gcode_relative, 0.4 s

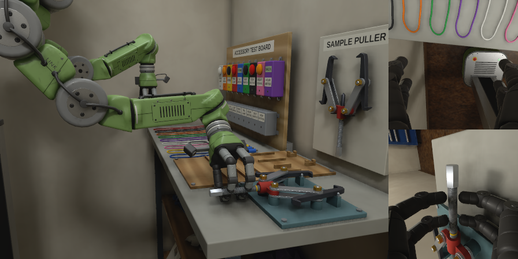R 458 -335 20, -5 -77 -63, 4 63 -78, 14, tips 19 -15 130, 18 15 130, -18 15 130, -18 -14 130. L 394 355 118, 0 0 -100, 0 -100 0, 126, tips 18 74 147, 18 -74 147, -18 -74 147, -18 74 147. Base. Camera 202 -838 259, 30 94 -18, 95 -31 -1

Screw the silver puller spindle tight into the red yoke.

T1 G91 G1 X-0.6 Y0.9 Z0.0 A-0.4 B-0.2 C0.1 S10.4
T1 M100 (thumb) 0.0 3.1 0.0
T1 M100 (index) 0.0 -2.3 -0.2
T1 M100 (middle) 0.0 -3.3 -0.1
T1 M100 (ring) 0.0 3.1 -0.2
T2 G91 G1 X-0.3 Y-0.1 Z0.2
